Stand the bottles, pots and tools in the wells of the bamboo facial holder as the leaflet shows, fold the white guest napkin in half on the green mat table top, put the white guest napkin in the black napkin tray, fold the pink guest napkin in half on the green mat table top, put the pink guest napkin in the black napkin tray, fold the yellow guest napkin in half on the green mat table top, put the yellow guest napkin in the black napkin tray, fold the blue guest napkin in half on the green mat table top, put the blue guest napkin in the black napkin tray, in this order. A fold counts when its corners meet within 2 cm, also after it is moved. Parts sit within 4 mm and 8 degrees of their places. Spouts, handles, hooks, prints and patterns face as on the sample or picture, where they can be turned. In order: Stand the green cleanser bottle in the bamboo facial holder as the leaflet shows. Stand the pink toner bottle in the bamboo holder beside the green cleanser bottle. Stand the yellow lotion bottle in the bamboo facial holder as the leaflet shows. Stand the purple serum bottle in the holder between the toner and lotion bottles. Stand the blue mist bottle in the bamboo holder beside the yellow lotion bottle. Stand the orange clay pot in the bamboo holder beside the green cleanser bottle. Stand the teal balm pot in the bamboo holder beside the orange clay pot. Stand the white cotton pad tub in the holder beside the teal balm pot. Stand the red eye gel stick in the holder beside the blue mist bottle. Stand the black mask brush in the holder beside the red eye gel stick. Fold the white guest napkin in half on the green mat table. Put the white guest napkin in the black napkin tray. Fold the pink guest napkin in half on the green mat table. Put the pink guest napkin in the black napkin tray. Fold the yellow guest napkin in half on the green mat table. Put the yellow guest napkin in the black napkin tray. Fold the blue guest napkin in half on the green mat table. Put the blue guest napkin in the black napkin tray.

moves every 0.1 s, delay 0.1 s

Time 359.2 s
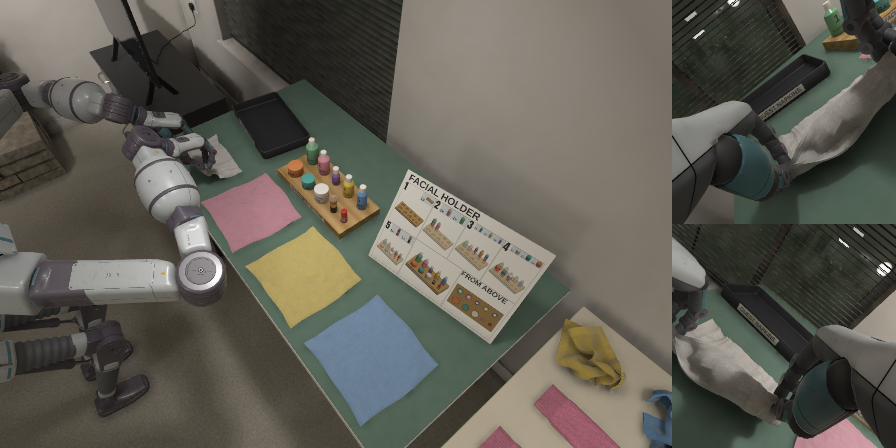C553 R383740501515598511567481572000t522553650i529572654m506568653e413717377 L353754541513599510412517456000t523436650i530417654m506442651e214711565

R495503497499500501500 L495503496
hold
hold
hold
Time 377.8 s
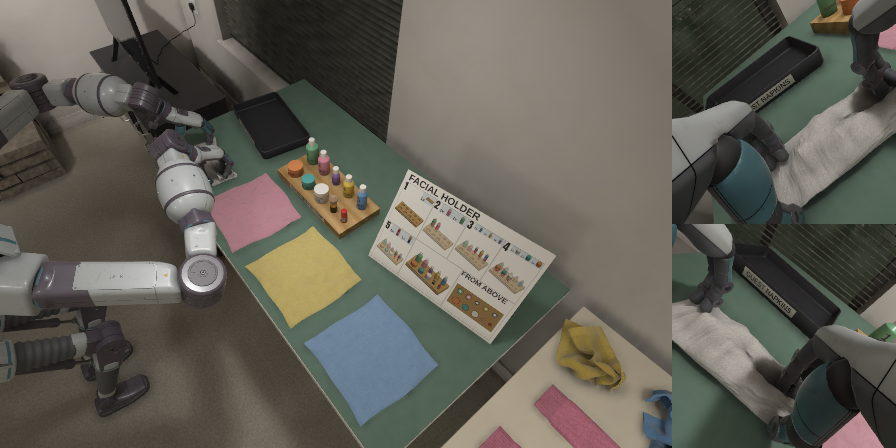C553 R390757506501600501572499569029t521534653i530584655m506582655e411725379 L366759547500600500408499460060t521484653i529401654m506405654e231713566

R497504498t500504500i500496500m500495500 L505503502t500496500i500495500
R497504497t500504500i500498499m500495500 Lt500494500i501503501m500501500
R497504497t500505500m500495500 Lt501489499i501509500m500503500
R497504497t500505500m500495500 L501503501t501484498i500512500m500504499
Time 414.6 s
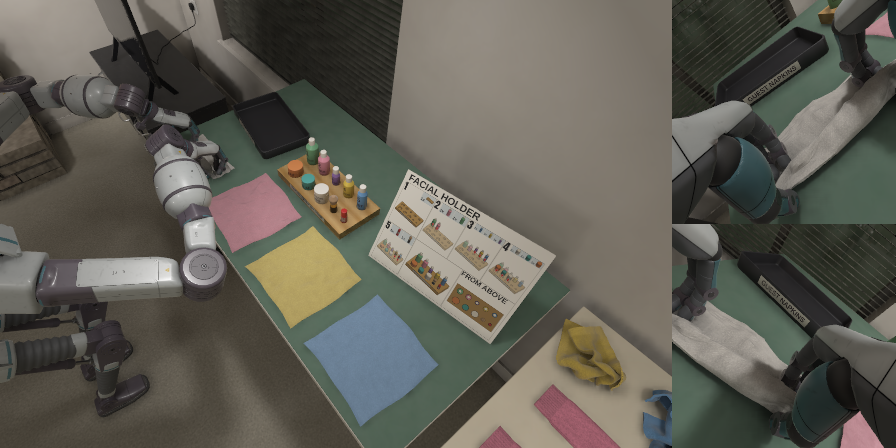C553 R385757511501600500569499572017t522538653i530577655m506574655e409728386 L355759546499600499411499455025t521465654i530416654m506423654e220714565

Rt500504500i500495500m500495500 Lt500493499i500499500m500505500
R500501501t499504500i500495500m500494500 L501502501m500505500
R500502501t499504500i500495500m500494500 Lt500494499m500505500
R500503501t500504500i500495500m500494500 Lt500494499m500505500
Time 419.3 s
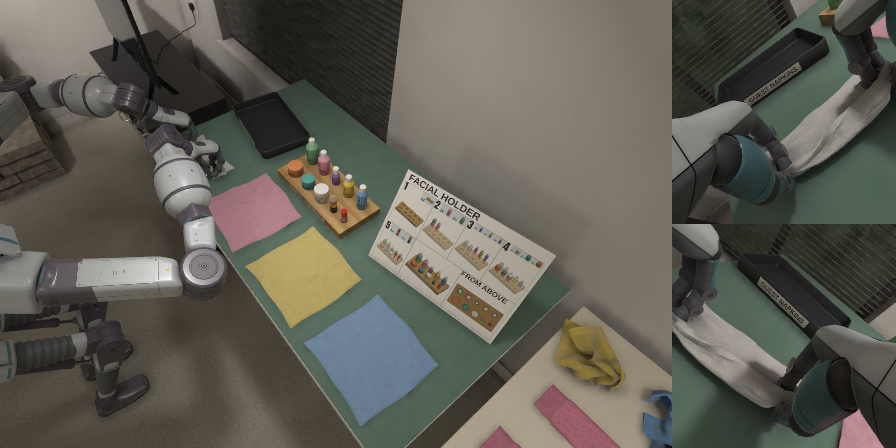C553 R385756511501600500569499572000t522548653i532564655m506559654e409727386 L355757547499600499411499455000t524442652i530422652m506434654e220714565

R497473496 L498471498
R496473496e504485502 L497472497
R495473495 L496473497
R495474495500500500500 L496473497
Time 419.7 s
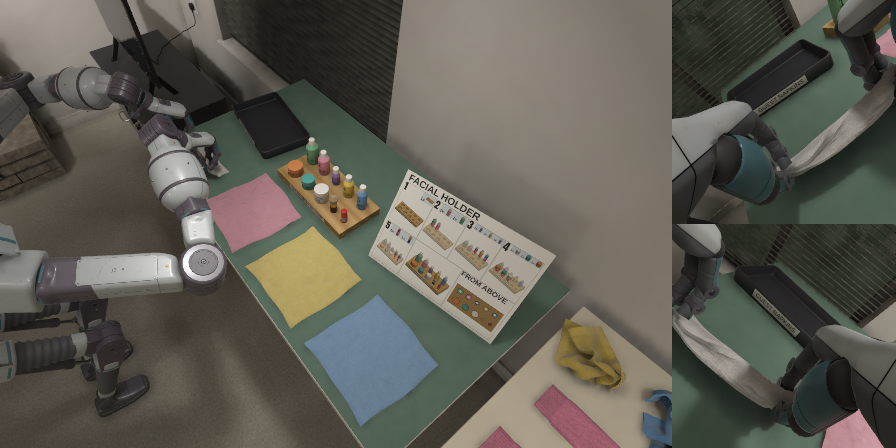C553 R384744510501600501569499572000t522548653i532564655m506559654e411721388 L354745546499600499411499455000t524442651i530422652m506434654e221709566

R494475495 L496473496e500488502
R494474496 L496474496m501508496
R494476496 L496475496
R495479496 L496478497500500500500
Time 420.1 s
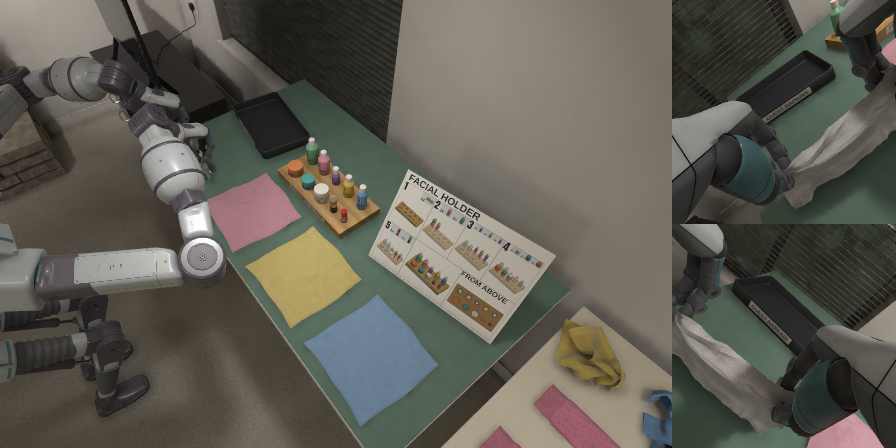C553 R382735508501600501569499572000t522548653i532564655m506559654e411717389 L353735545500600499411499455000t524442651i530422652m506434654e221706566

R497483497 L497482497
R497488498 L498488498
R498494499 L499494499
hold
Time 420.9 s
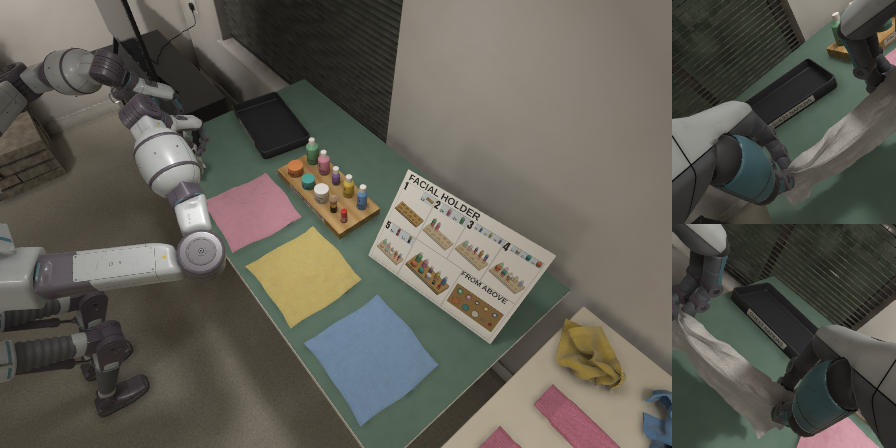C553 R380727507501600500569499572000t522548653i532564655m506559654e412714391 L351727544500600499411499455000t524442651i530422652m506434654e222704567

hold
hold
hold
hold
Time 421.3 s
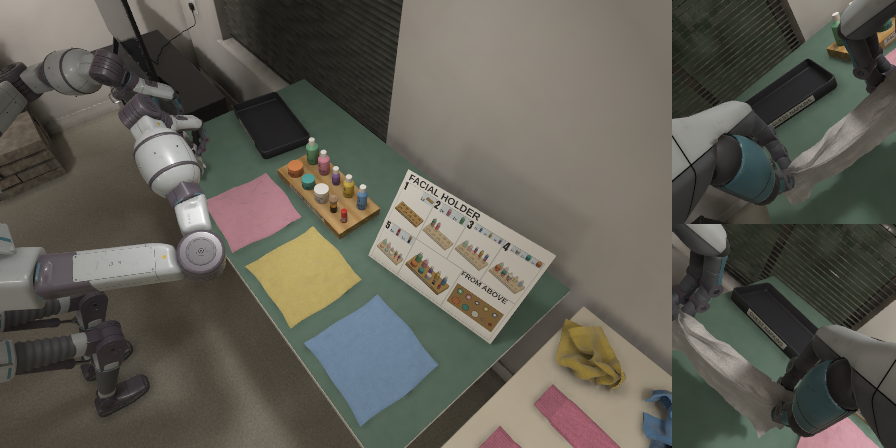C553 R380727507501600500569499572000t522548653i532564655m506559654e412714391 L351727544500600499411499455000t524442651i530422652m506434654e222704567

hold
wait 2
R501500500 L501500500
R502500500e501497499 L502500500 B499501500
R504500500e502497497 L503500500 B497502500
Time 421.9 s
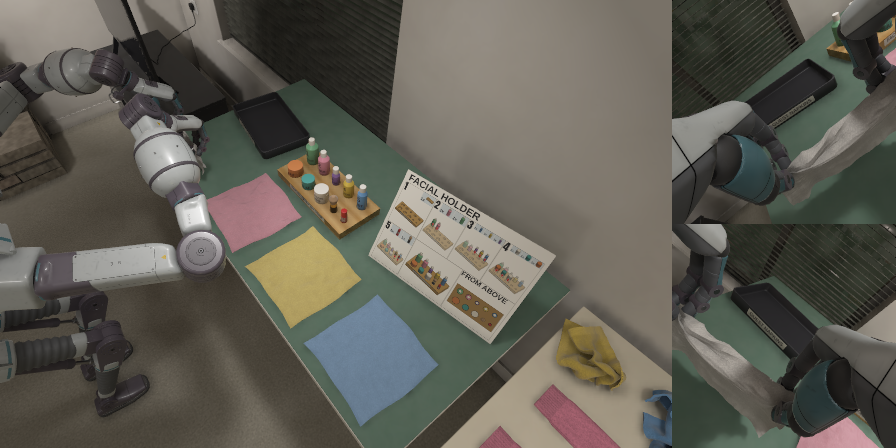C553 R380727507501600500569499572000t522548653i532564655m506559654e412713391 L352728544500600499411499455000t524442651i530422652m506434654e222704567

R504500500 L504500500 B496503500
R504500500 L504499500 B496503500
R506500500 L506500500 B495503500
R508501500 L508501501 B494504500
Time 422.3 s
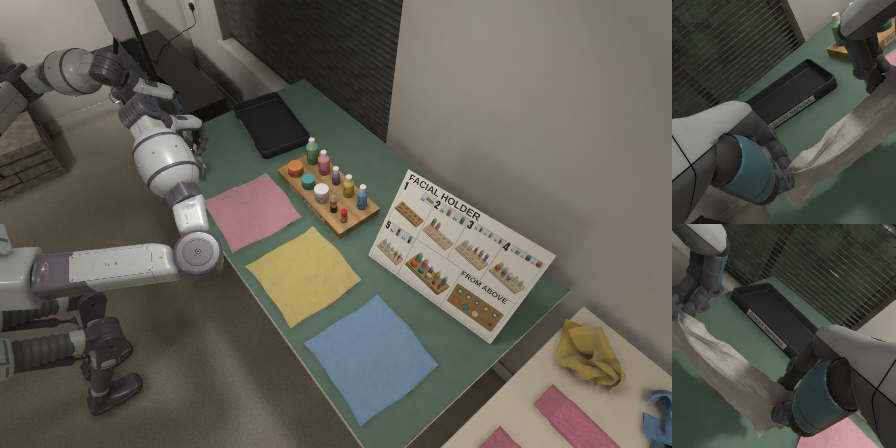C553 R380727507501600500569499572000t522548653i532564655m506559654e411713390 L351727544500600499411499455000t524442651i530422652m506434654e222704567

R509500500 L509500500 B493505500
R509499500 L509499500e508498501 B493506500
R510499500 L510500501 B492506500
R512500500 L511500501 B491507500
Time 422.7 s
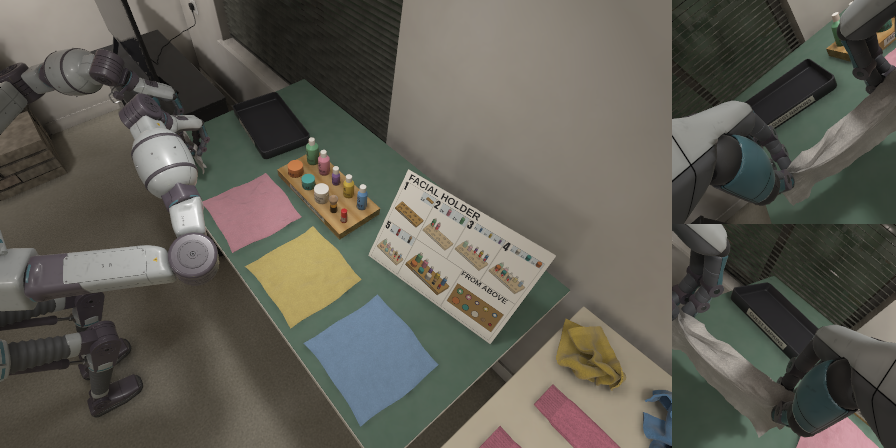C553 R380727507501600500569499572000t522548653i532564655m506559654e408713388 L351727544500600499411499455000t524442651i530422652m506434654e222704567

R513501500 L512500500 B490507500
R513500500 L513500500 B489508499
R513499501 L514500501 B488508499
R515499501 L514500501 B488509500
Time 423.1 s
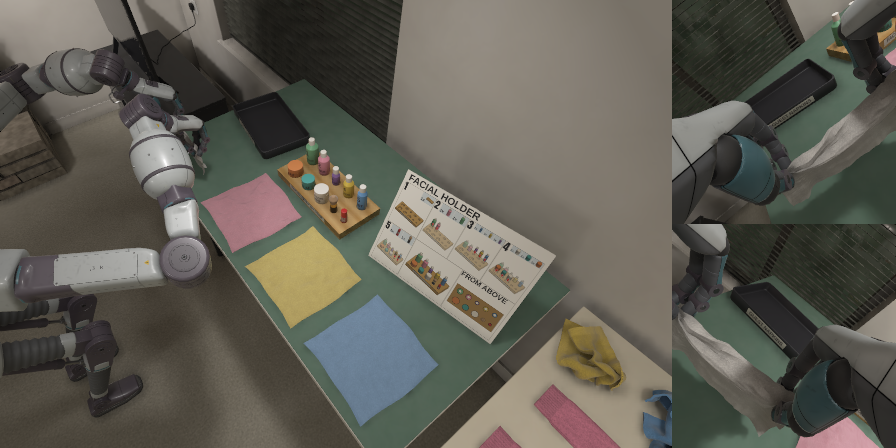C553 R380727507501600500569499572000t522548653i532564655m506559654e402713385 L352728543499600499411499455000t524442651i530422652m506434654e223705567

R516500500 L515499501 B488509500
R516500500 L516500500 B487509500
R517501500 L517500500 B487510500
R517500500 L517500500 B486510500
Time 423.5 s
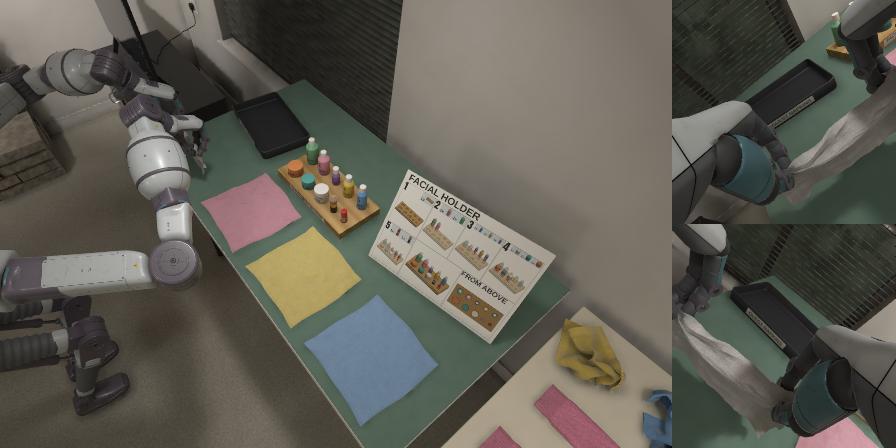C553 R380727507501600500569499572000t522548653i532564655m506559654e396713383 L352728543499600499411499455000t524442651i530422652m506434654e223705567

R517500500e502496493 L517500501 B486510500
R517500501 L517501501 B485510500
R518499500 L518499500 B486511500
R518500500 L518500501e515497499 B485511499
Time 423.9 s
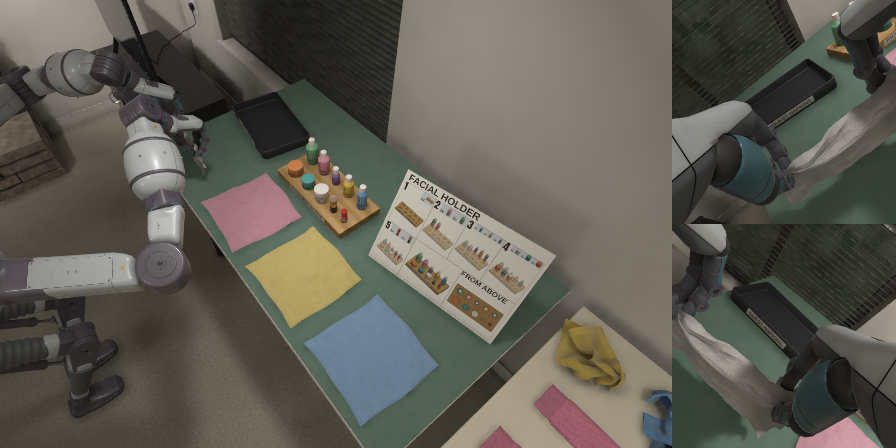C553 R380727507501600500569499572000t522548653i532564655m506559654e391712381 L352728543499600499411499455000t524442651i530422652m506434654e223706566

R519500501 L518500501 B485511499
R519500500 L518500501 B485511500
R518499500 L518499500 B486511500
R518500500 L518500501 B486511500
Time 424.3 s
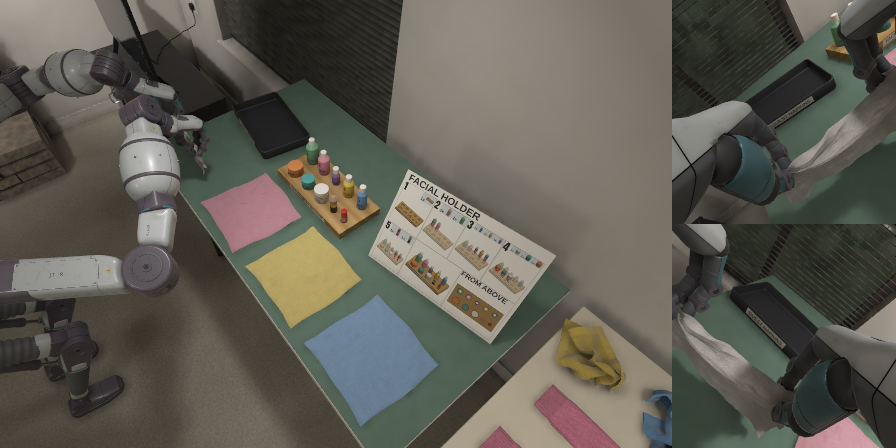C553 R380727507501600500569499572000t522548653i532564655m506559654e382712379 L352727543499600499411499455000t524442651i530422652m506434654e222705565

R518501501 L518501501 B485511500
R518501500 L518500501 B485510500
R517500500 L517499500 B486510500
R517499500 L517499500 B486510500
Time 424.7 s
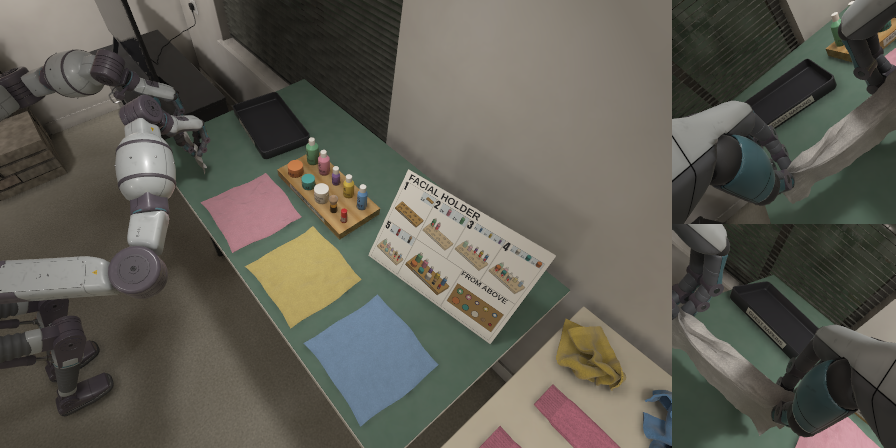C553 R380727507501600500569499572000t522548653i532564655m506559654e376712378 L352727543499600499411499455000t524442651i530422652m506434654e222705564

R517500501 L517501500 B487510500
R516500501 L516501501 B487509499
R515499500e501496497 L515500501 B488509499
R515500499e501496497 L515500500 B488509500
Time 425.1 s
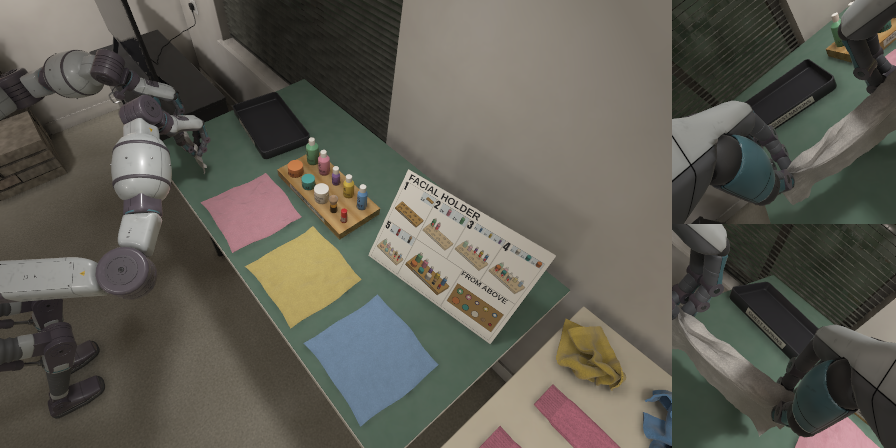C553 R380727506501600500569499572000t522548653i532564655m506559654e368711377 L352728543499600499410499456000t524442651i530422652m506434654e222705562

R514500500e501497498 L514500500 B488509500
R513501501 L513500501 B489508500
R513500500 L512500501 B490507500
R512500500 L512499500 B491506500
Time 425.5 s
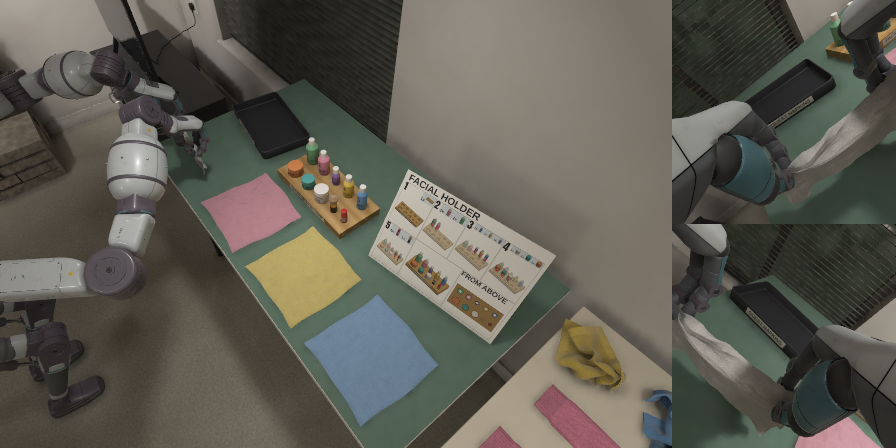C553 R380727507501600500569499572000t522548653i532564655m506559654e363710377 L352727543499600499411499455000t524442651i530422652m506434654e221705560

R511501500 L511500500 B491506500
R510500500 L509500501e506496498 B492506500
R508500500 L508500501 B493505500
R507500500 L507500500 B494505500
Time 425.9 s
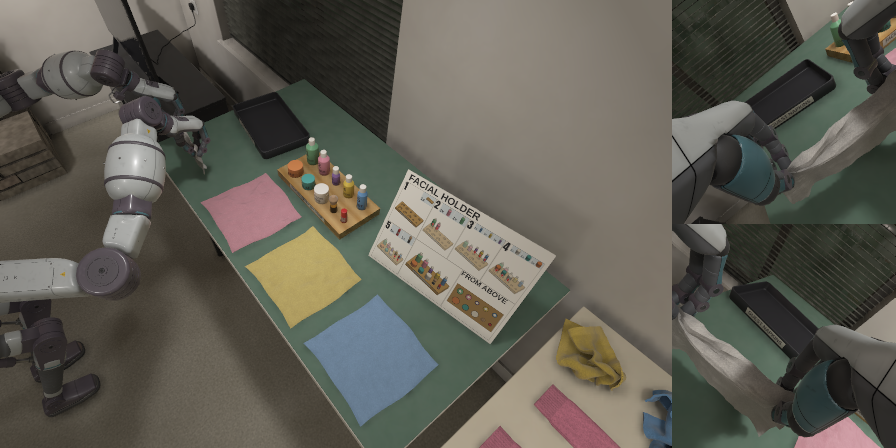C553 R380727507501600500569499572000t522548653i532564655m506559654e359710377 L352727543500600500410500455000t524442651i530422652m506434654e221704559

R507501499 L507501500 B495504500
R506500500 L506500500 B496503500
R504499500 L504500501 B497502500
R503500500 L502500500 B498502500
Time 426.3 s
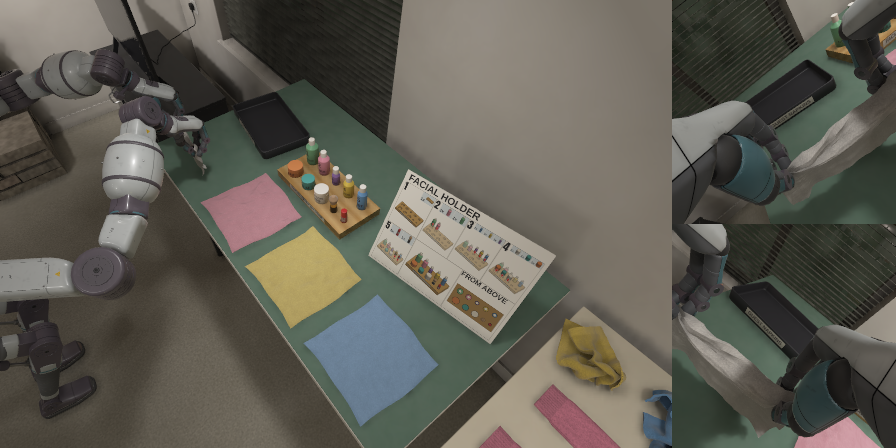C553 R380727506501600500569499572000t522548653i532564655m506559654e357710377 L352727543500600500410499456000t524442651i530422652m506434654e220704558

L501500500 B498501500
hold
hold
hold
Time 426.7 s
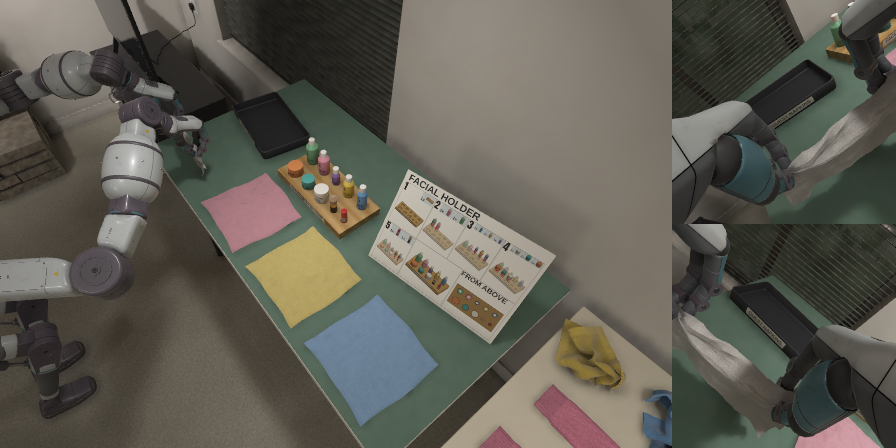C553 R380727506501600501569499572000t522548653i532564655m506559654e356710377 L352727543500600500410500455000t524442651i530422652m506434654e220704558

R501500500
hold
hold
R499500499 L499500499
R493501495 L493501495
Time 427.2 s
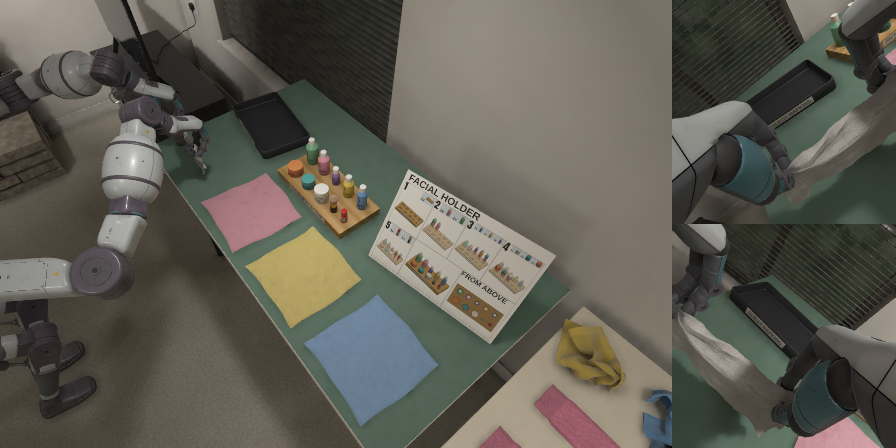C553 R380727506501600501569499572000t522548653i532564655m506559654e356710377 L352727543500600500410500455000t524442651i530422652m506434654e220704558

R486501489 L486502489
R477501482 L477502483
R471501478 L472502478
R469502476e501503478 L469503476e479502507
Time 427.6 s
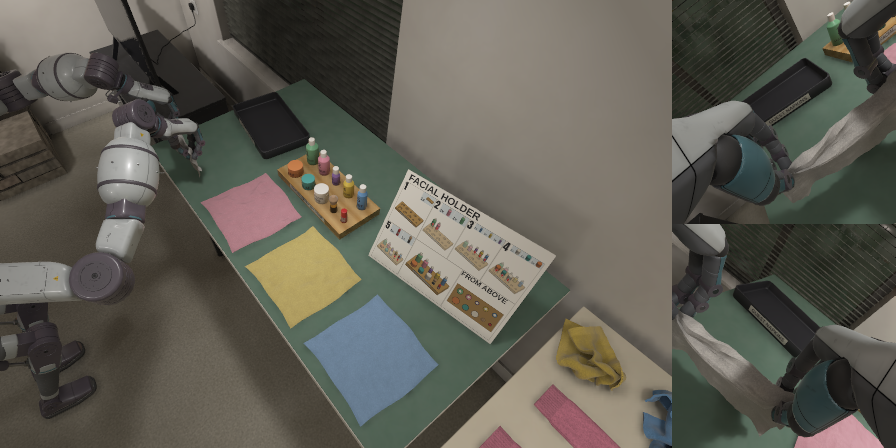C553 R375727503501600501569499572000t522548653i532564655m506559654e356711373 L347728539500600500411500455000t524442651i530422652m506434654e216705559

R469503476e501502479 L469504476e479501506
R469503476499499501500e500502480 L469504477e480501506
R469505477e500504481 L470506477
R473512479 L474513480
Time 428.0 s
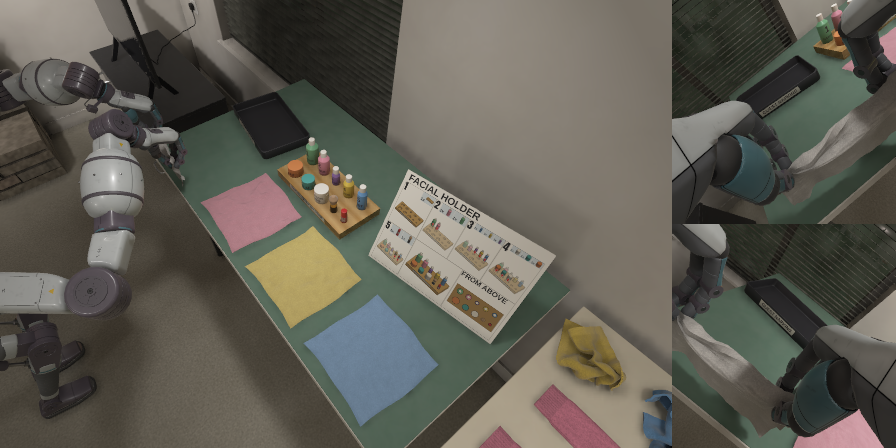C553 R362728493502600501569498572000t522548653i532564655m506559654e356713364 L334729530500600500410500455000t524442651i530422652m506434654e207707562

R479522484 L481522485
R492531494 L493531495500499501500
R505534504 L506534504
R517530513 L518530513e505511497
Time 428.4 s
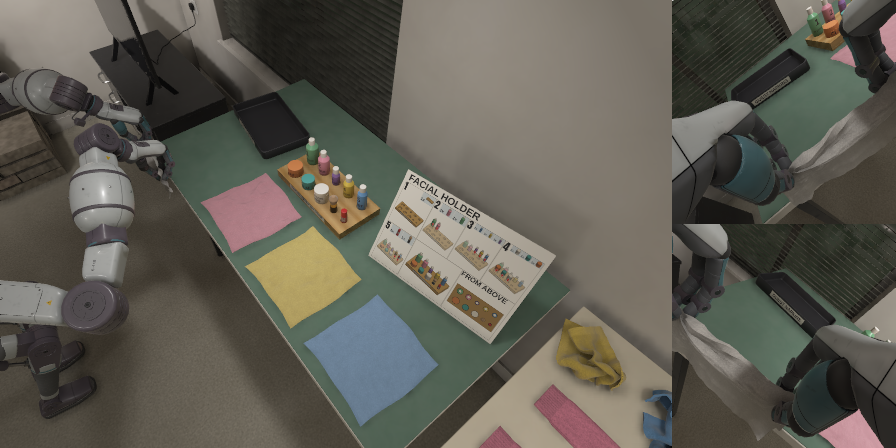C553 R354736487501600501569498573000t522548653i532564655m506559654e355717358 L326737524500600500411500455000t524442651i530422652m506434654e202711563

R525523518 L525523519e509506497
R528518521 L527517521
R528518521e499504514 L526518521
R525517520e499503513 L525517520
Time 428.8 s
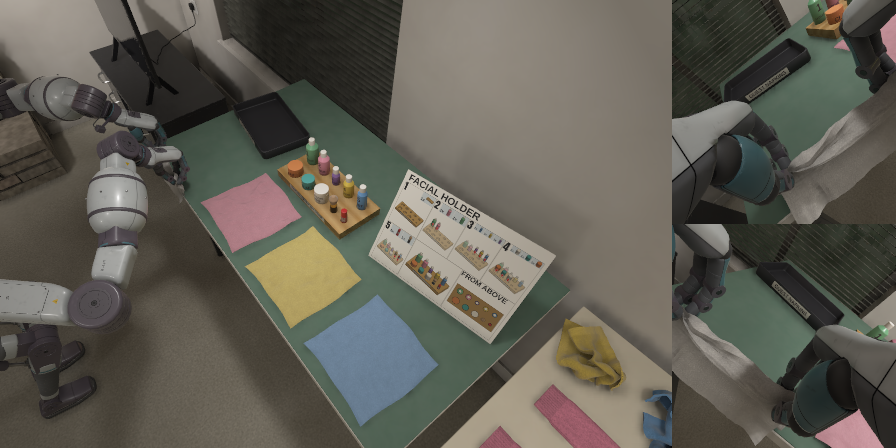C553 R363746493500600500569500573000t522548653i532564655m506559654e355722361 L335748530499600500411499455000t524442651i530422652m506434654e206714561

R523516517 L522517518
R518513513 L517513514
R513509509 L512509510
R507504505 L507504506
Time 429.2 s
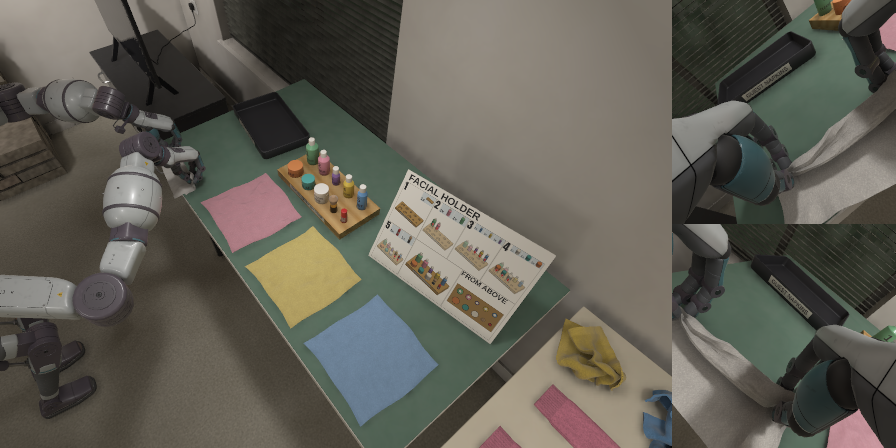C553 R372753500500600500569500573000t522548653i532564655m506559654e354723367 L344754537499600500411499455000t524442651i530422652m506434654e211717559

hold
hold
hold
hold
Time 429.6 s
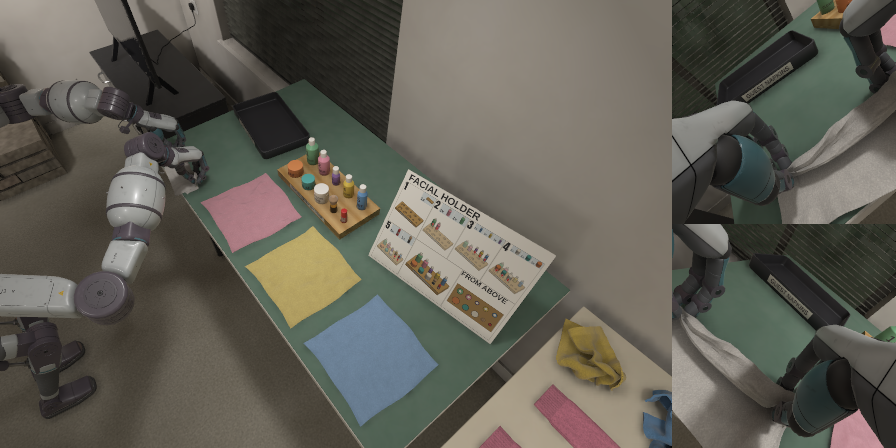C553 R373754501501600500569499573000t522548653i532564655m506559654e354724368 L345755538500600500411500455000t524442651i530422652m506434654e212718558

R500500500500497500500 L495500497500498500500
R499501500500495500500 L491500493500495500500
R499501500500493500500 L489501491500493500500
R499501500500493500500 L489501492500493500500
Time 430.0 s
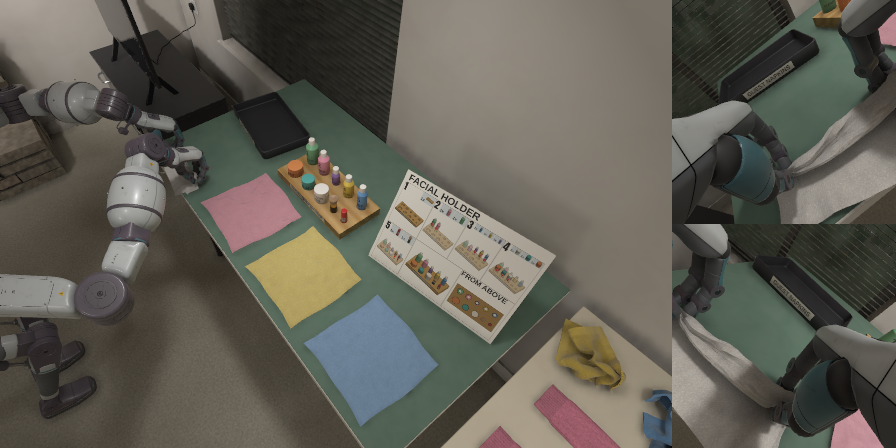C553 R373754501501600500565499576000t522548653i532564655m506559654e354724367 L343755536500600500413500451000t524442651i530422652m506434654e211719559

R499500500500495500500 L491501493500495500500
R499501500501496501500 L493501495500496500500
L496501497
R500501499500499500500 L498500499500499501500
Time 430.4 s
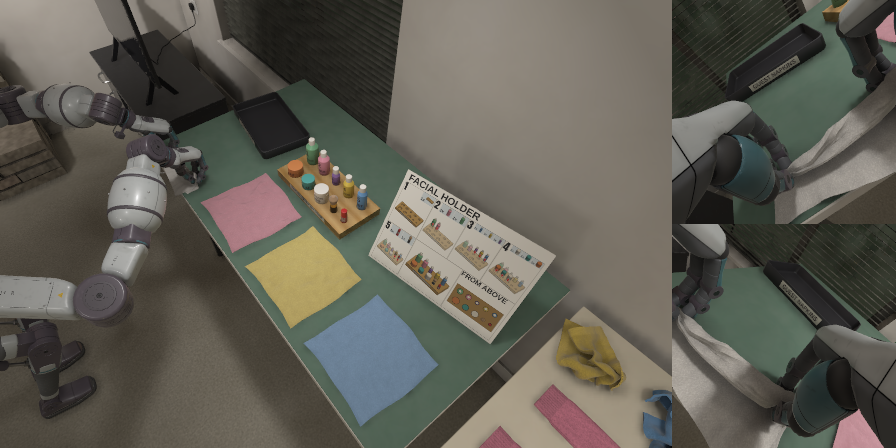C553 R373755501500600501560499580000t522548653i532564655m506559654e354724366 L340756534500600500417500445000t524442651i530422652m506434654e209720559

hold
hold
hold
R496494497 L495494496e497494502
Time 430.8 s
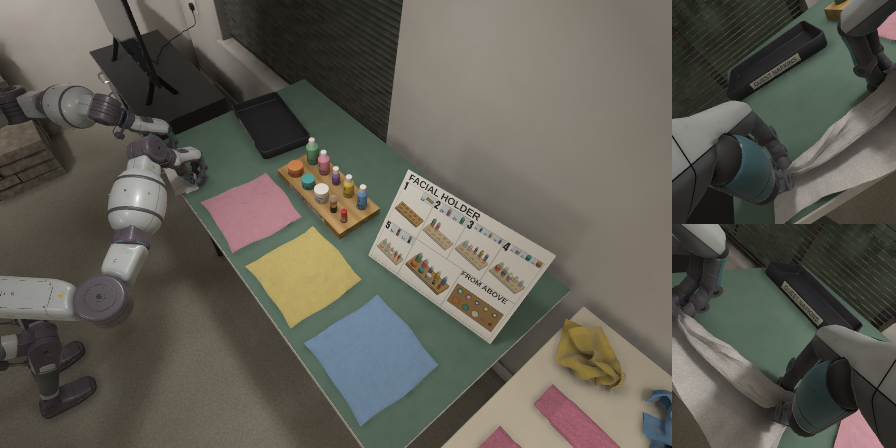C553 R373755501501600501559499581000t522548653i532564655m506559654e354724366 L339756534499600500417500444000t524442651i530422652m506434654e210719559

R491488493 L490487492e494491504
R485480488 L484477488
R480477485e503489489 L481474485
R479474484 L480470484
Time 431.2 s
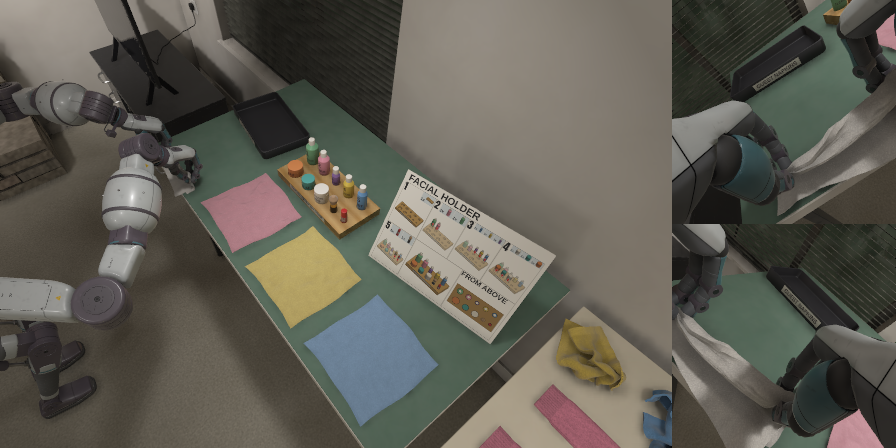C553 R367748497501600501559499581000t522548653i532564655m506559654e355722362 L334748530500600500417500445000t524442651i530422652m506434654e207715560

R479475484 L479472484
R480484484 L479482484
R483494487 L482495486
R495510496 L494513495
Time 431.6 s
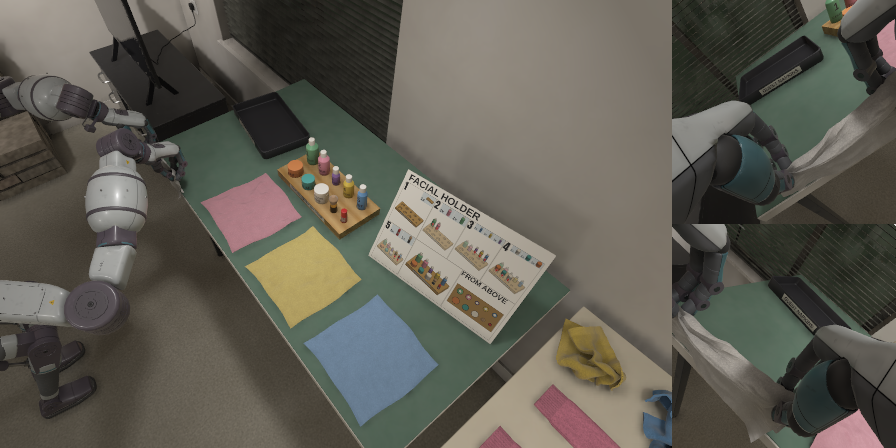C553 R360741492501600501559499580000t522548653i532564655m506559654e355719359 L326740524500600500417500444000t524442651i530422652m506434654e204713562

R508520507 L507525506e499508499
R519524515 L519528515
R524520518e499504512 L525522520
R524516518 L526517520
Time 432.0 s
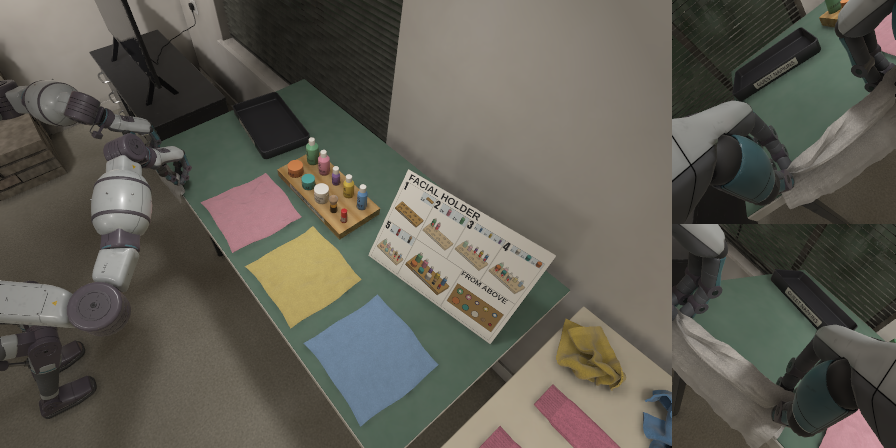C553 R363748495500600500559499581000t522548653i532564655m506559654e354722359 L330749527499600500417499445000t524442651i530422652m506434654e204716561

R521514515 L523514517
R517511512 L517512514
R513508509 L513509510
R507504505 L507505506
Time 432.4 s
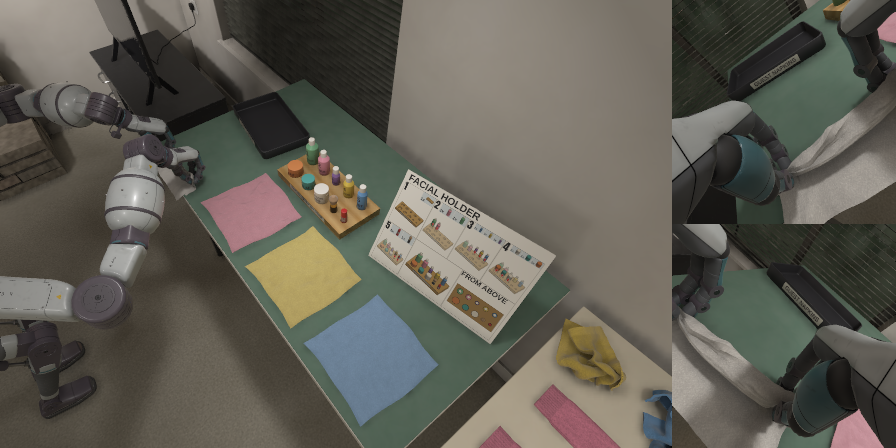C553 R372754501500600500559500581000t522548653i532564655m506559654e354723365 L339755533499600500417499445000t524442651i530422652m506434654e210719559

hold
hold
hold
R500500500
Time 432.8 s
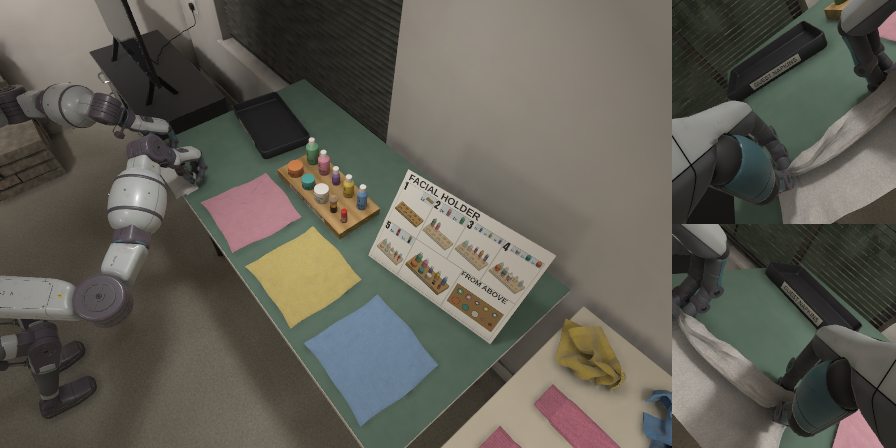C553 R373754501501600500559499581000t522548653i532564655m506559654e354724366 L340755534499600500417499445000t524442651i530422652m506434654e210719559

L500500500
Rt502524491i497485494m501494497 Lt500483493
R501500501t501513495i498495497m500503499 L501500501t499495497i499502500m500500499
R502500502t500492499i499514500m500514500 L502500502t498517501i500493501m500485500
R504500503t500478500i500529501m500528502 L503500503t498528502i500487502m500477500
R504500503t500473501i500525500m501524501 L504500503t497534502i500486502m500480500
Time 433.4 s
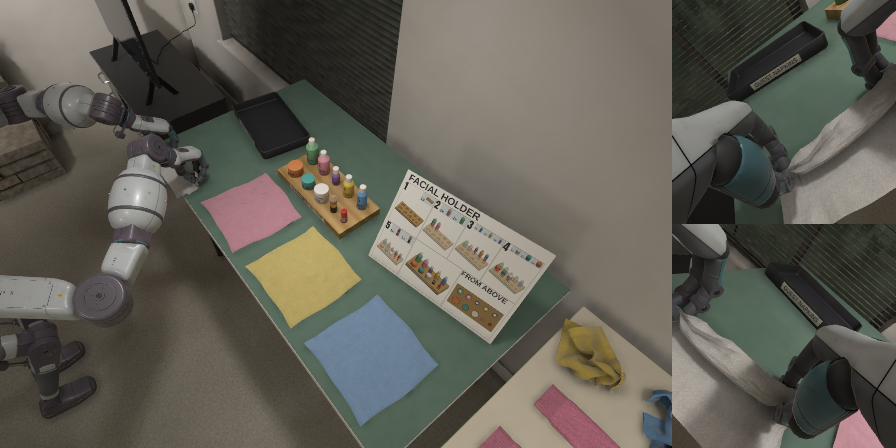C553 R373754502501600500559499580012t522542652i530577655m506573654e354724366 L340755535499600500417499444015t523454652i530416654m506421654e210719559

R503500502t499481501i500517500m500517500 L504500502i500492501m500486500
R503500502i500504499m500509499 L503500502t499511500
R503499502t500499500 L503500502t500503500
R503499503 L503500502
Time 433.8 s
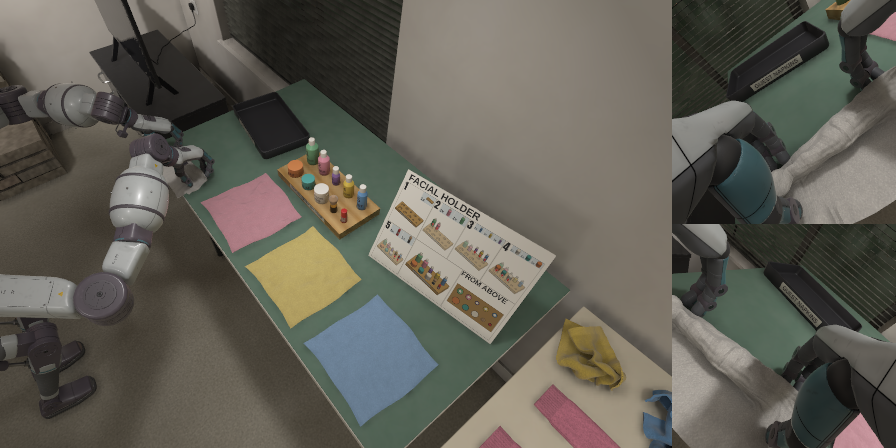C553 R375754503501600500559499581048t521523653i530592654m506591654e354724367 L342755536499600500417499444048t521477653i530408655m506408654e211719558

R503500503 L503500502e501497501
R504500503 L503500503e501496501
R503500502 L503500503
R503499502 L504500502
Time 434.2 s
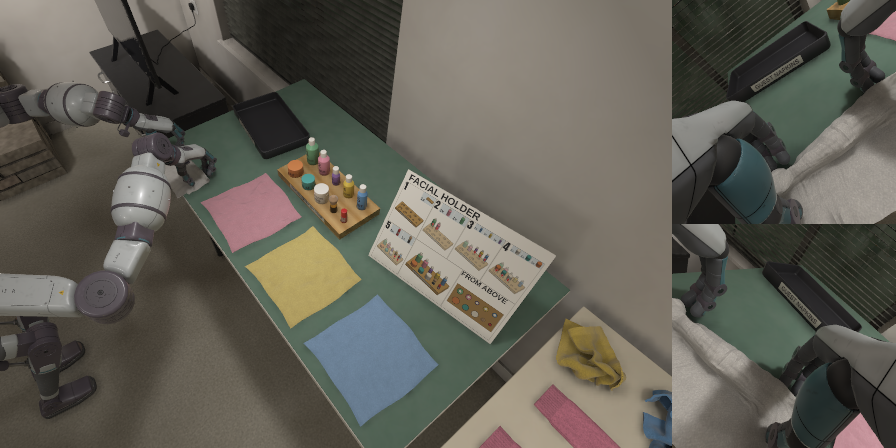C553 R376754504501600500559499580048t521524653i530592654m506592654e354724369 L343755537499600500417499445048t521476653i530408655m506407654e212718558

hold
R501500501
hold
hold
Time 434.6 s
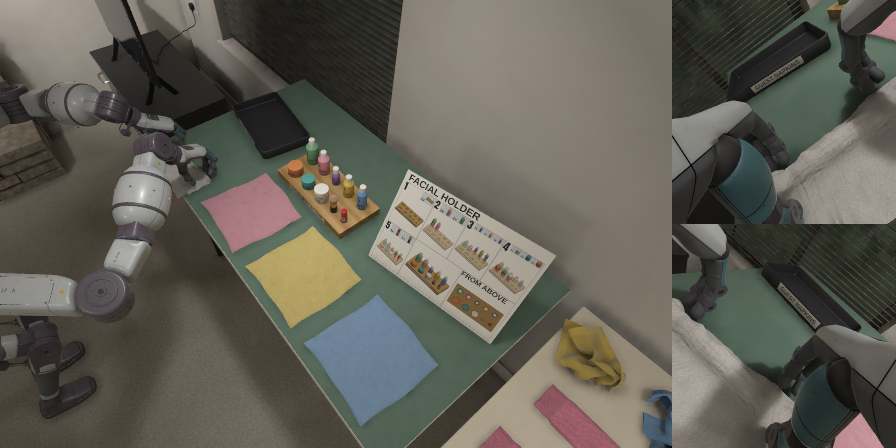C553 R377754504501600500559499581048t521524653i530592654m506592654e354724369 L344755537499600500417500444048t521476653i530408655m506407654e213718558

hold
R501491501 L501490501
R502480501e503487503 L502479502
R502466501e504481505 L502466502
R499462499501500500500e504481503 L499462500500500499500
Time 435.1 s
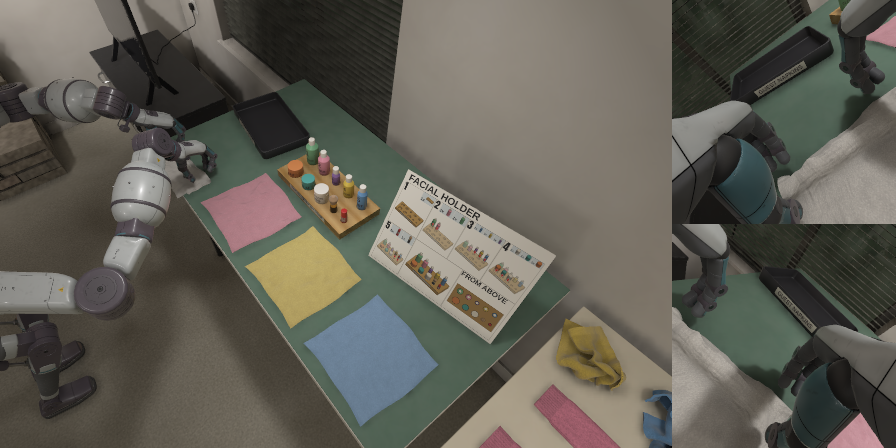C553 R377749505501600501559499581048t521524653i530592654m506592654e354722370 L344750537500600500417500444048t521476653i530408655m506407654e213716558

R492467494505501497500 L493467496503501495500
R485479488509502493500 L486478493506502490500
R479489483512503490500 L481489489509503487500
R476494481513503490500 L480494488509503486500
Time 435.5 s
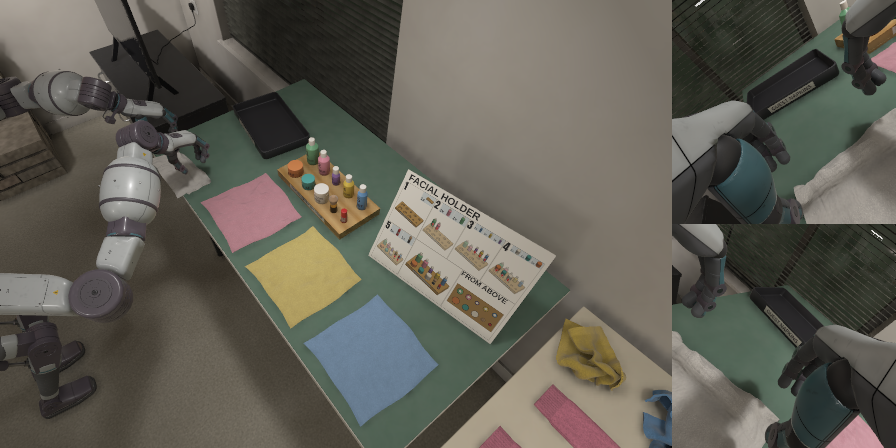C553 R373736501509599511561485578048t521524653i530592654m506592654e355719362 L340738535512599507416514447048t521476653i530408655m506407654e207713561

R476499481513503490500 L479498487509503486500
R476503481513503490500e494517466 L479503487509504486500e465511505
R474509480513504490500e492519466 L478509486509504486500e463514503
R472514479512503489500 L476515485508504486500e462519500
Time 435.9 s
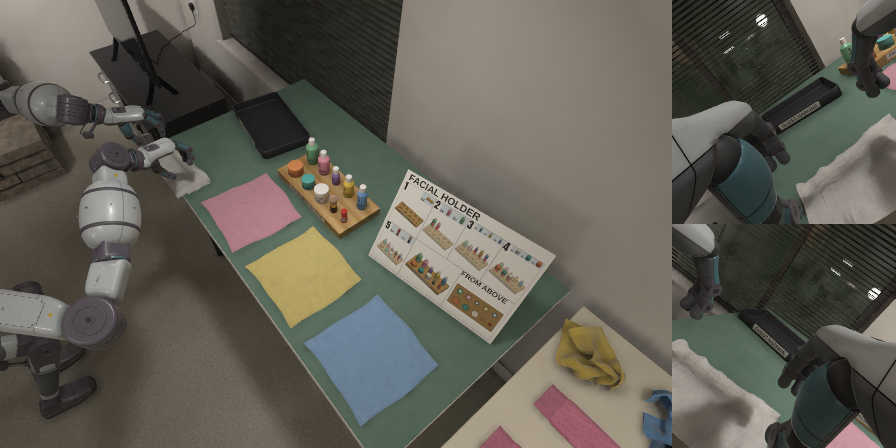C553 R363737494525593528560463570048t521524653i530592654m506592654e353726348 L333738531532593518419537454048t521476653i530408655m506407654e193718563

R473518480512503490500 L477518485507503486500e464521498
R477520483510503491500 L480519487507503488500
R483517487508502493500 L486517490505502491500
R489512491506501495500 L490513493504502493500
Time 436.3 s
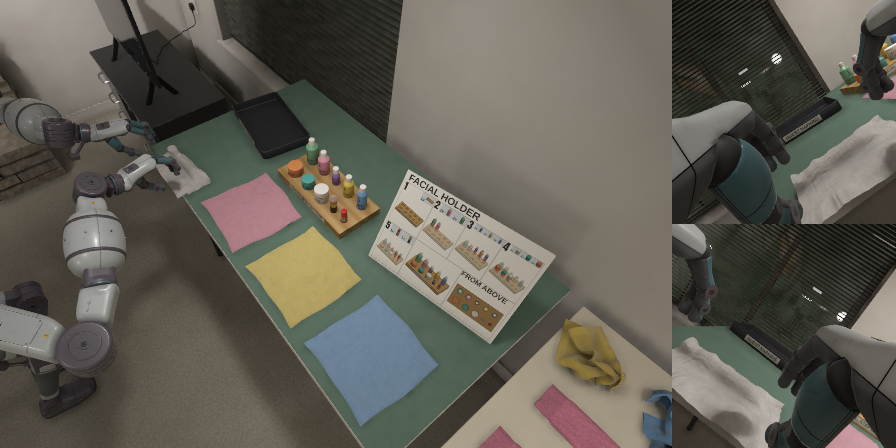C553 R354743488537584540557445561048t521524653i530592654m506592654e347736338 L325744526548584525425554462048t521476653i530408655m506407654e180726562

R494507495503501497500 L495508496
hold
hold
hold
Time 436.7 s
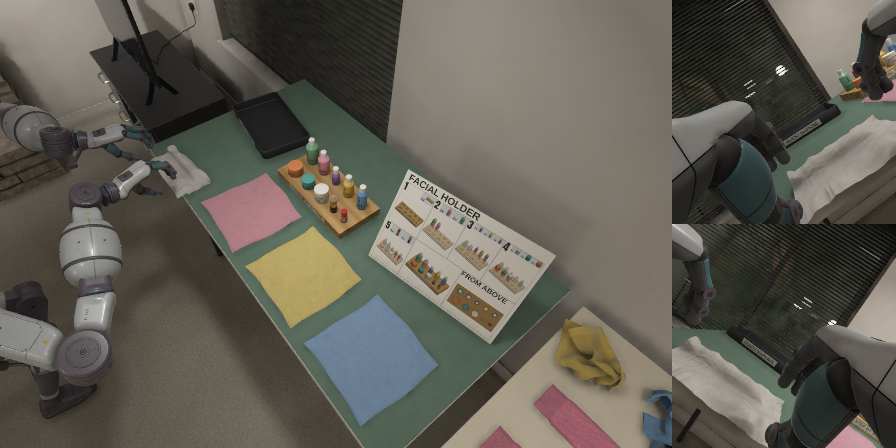C553 R353744486540581542556442559048t521524653i530592654m506592654e346738336 L324746525551582526427557463048t521476653i530408655m506407654e178728562

hold
R500512500 L500511500
R500524500e495509496 L500523500
R500532501e493512495 L501532501
